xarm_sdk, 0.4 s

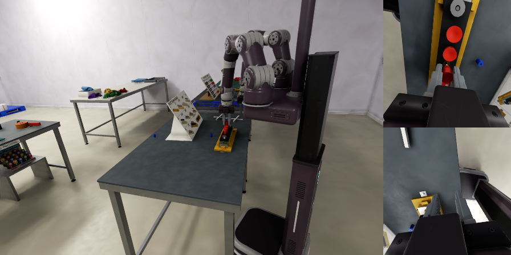R 318 -261 122, 0 0 -100, -94 -34 0, 34. L 340 -44 110, 0 0 -100, 94 34 0, 22. Base. Camera -248 1032 569, 59 -72 -36, -79 -61 -7
right.set_servo_cartesian([318.4, -261.4, 122.1, -179.9, 0.0, -69.8])
right.set_gripper_position(307)
left.set_servo_cartesian([340.5, -43.9, 110.3, 179.8, 0.2, 110.0])
left.set_gripper_position(203)
base.move(0.0, 0.0, 0.0)

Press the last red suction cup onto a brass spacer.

right.set_servo_cartesian([318.3, -261.2, 122.2, -179.9, 0.0, -69.9])
left.set_servo_cartesian([340.0, -44.3, 107.5, 179.9, 0.3, 109.9])
left.set_gripper_position(191)
